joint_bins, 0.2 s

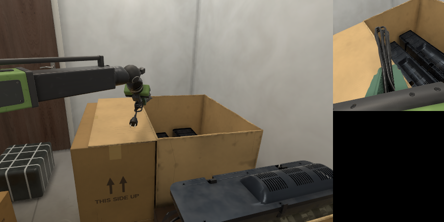R joints 63 230 32 -53 -47, 561 -754 291, 65 -34 -68, -46 -89 0, 21. Torso joints 705. Camera -406 -501 599, 87 -35 -33, -36 -93 4

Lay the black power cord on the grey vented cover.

137 131 123 133 139 27 128
